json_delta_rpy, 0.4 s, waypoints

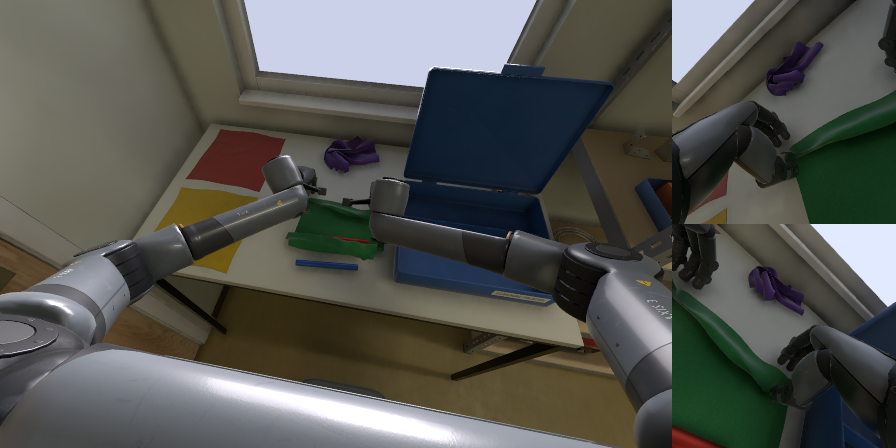R 617 -13 823, 0 0 -100, 100 2 0, 35, tips 17 21 124, 26 72 125, 6 72 124, -15 71 121. L 638 187 820, 0 0 -100, -100 0 0, 35, tips 17 -21 123, 26 -73 124, 6 -71 124, -15 -69 121. Base. Head 10 56. Camera 120 12 1476, 55 10 -83, 17 -99 0

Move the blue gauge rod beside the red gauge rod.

{"right": {"position": {"x": 3.9, "y": -0.3, "z": 0.5}, "thumb": {"thumb_x": -0.1, "thumb_y": 0.2, "thumb_z": 0.0}, "index": {"index_x": 0.2, "index_y": 0.3, "index_z": 0.3}, "middle": {"middle_x": 0.0, "middle_y": 0.8, "middle_z": 0.0}, "ring": {"ring_x": 0.0, "ring_y": 0.5, "ring_z": -0.1}}, "left": {"position": {"x": 2.1, "y": -0.7, "z": 0.1}, "grip": 0.36, "thumb": {"thumb_x": 0.0, "thumb_y": -0.3, "thumb_z": 0.3}, "index": {"index_x": -0.4, "index_y": 1.1, "index_z": 1.2}, "middle": {"middle_x": 0.0, "middle_y": -1.0, "middle_z": 0.4}, "ring": {"ring_x": -0.6, "ring_y": -2.8, "ring_z": 0.1}}}
